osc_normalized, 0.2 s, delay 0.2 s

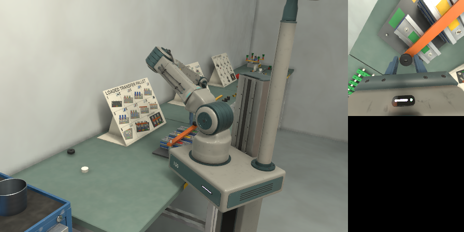R -194 -442 91, 0 1 -100, 98 -19 0, 43. Base. Camera 806 856 691, -52 -79 -33, -85 53 7

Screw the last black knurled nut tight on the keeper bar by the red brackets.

[0.103, 0.008, 0.146, 0.002, -0.001, 0.063, 0.22, 0.000, 0.000, 0.000]
